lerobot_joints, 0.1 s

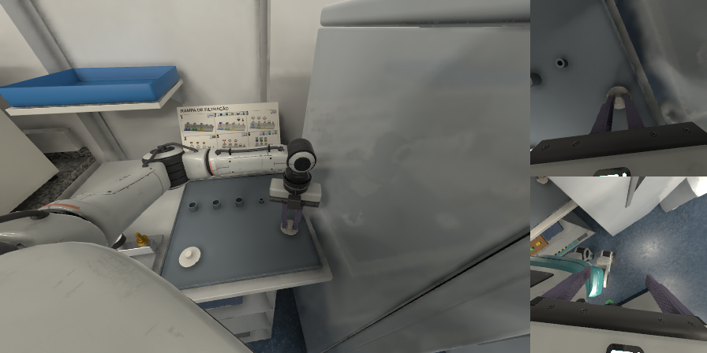R joints -9 113 71 140 153 -103 75, 161 -243 1179, 0 0 -100, 0 -100 0, 128. L joints 69 34 -74 98 73 -96 81, 468 151 894, 0 0 -100, 37 -93 0, 23. Torso joints 392. Base. Head 31 40. Camera 142 44 1371, 65 40 -64, 52 -85 0
{"right_j1.pos": -8.7, "right_j2.pos": 112.9, "right_j3.pos": 70.7, "right_j4.pos": 139.9, "right_j5.pos": 152.8, "right_j6.pos": -103.0, "right_j7.pos": 75.2, "right_grip.pos": 100, "left_j1.pos": 69.0, "left_j2.pos": 34.3, "left_j3.pos": -73.8, "left_j4.pos": 97.5, "left_j5.pos": 73.4, "left_j6.pos": -96.1, "left_j7.pos": 81.5, "left_grip.pos": 18, "t1.pos": 392.5, "forward.pos": 0.0, "left.pos": 0.0, "turn_left.pos": 0.0, "pan.pos": 31.5, "tilt.pos": 40.1}

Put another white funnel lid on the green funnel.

{"right_j1.pos": -8.7, "right_j2.pos": 112.9, "right_j3.pos": 70.7, "right_j4.pos": 139.9, "right_j5.pos": 152.8, "right_j6.pos": -103.0, "right_j7.pos": 75.2, "right_grip.pos": 100, "left_j1.pos": 69.0, "left_j2.pos": 34.3, "left_j3.pos": -73.7, "left_j4.pos": 97.5, "left_j5.pos": 73.4, "left_j6.pos": -96.2, "left_j7.pos": 81.5, "left_grip.pos": 0, "t1.pos": 392.5, "forward.pos": 0.1, "left.pos": 0.0, "turn_left.pos": 0.0, "pan.pos": 31.4, "tilt.pos": 40.1}
